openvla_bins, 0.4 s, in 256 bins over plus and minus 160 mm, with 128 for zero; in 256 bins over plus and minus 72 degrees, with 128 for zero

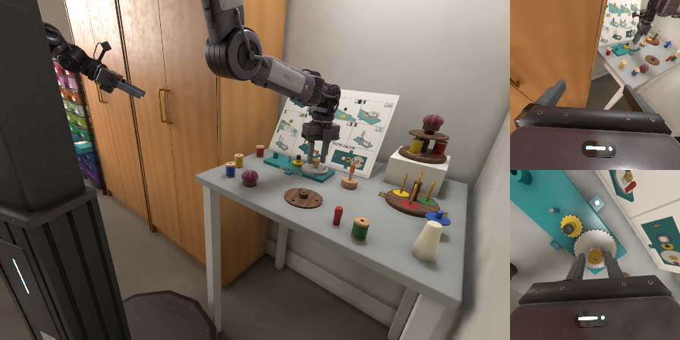R 206 -36 828, -5 91 40, 97 -6 24, 37. L -405 -268 863, 82 40 42, 30 32 -90, 110. Base. Camera 347, 5 -91 -40

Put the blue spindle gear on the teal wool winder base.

129 129 128 128 128 128 87 128 128 128 128 128 128 255 128 128 128
